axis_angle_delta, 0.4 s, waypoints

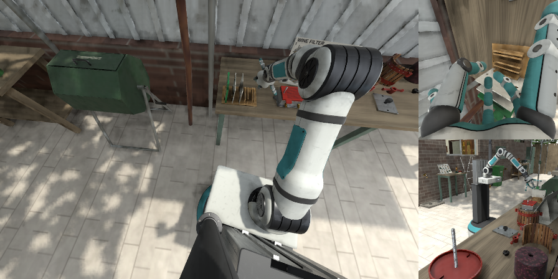R 781 97 193, 64 4 -76, -53 74 -41, 22, tips 0 -19 146, 110 -35 132, 11 15 147, -11 15 147, -113 -37 129. Base. Camera 2 206 825, 41 13 -90, 29 -96 0

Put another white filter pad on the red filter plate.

position: 1.3 9.0 -0.3; rotation: 0.46 0.54 -0.70 25.5; gripper: 2.2; thumb: 0.0 0.0 0.0; index: 0.3 -0.1 -0.4; middle: 0.0 0.0 0.0; ring: 0.0 0.0 0.1; little: 0.0 0.0 0.1
base: 0.0 0.0 0.0
